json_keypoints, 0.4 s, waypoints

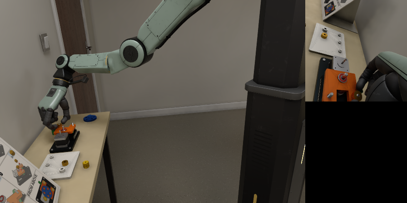R 594 358 893, 0 0 -100, -37 93 0, 12, tips 22 34 129, 23 78 130, 8 53 89, -13 48 79. Base. Camera -307 644 1313, 69 -62 -36, -68 -73 -6
{"arm": {"points": [593.8, 358.1, 1012.6, 599.8, 343.3, 892.6, 588.1, 373.1, 892.6], "thumb": [22.3, 34.4, 128.7], "index": [23.2, 78.3, 130.5], "middle": [8.4, 52.8, 89.0], "ring": [-13.4, 48.2, 79.3]}, "base": [0.0, 0.0, 0.000]}

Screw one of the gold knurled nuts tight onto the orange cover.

{"arm": {"points": [594.1, 358.3, 1012.6, 598.7, 347.1, 892.6, 589.9, 369.7, 892.6], "thumb": [22.3, 39.4, 128.7], "index": [24.3, 72.3, 130.5], "middle": [8.4, 52.8, 89.1], "ring": [-13.4, 48.2, 79.4]}, "base": [0.1, 0.0, -0.001]}
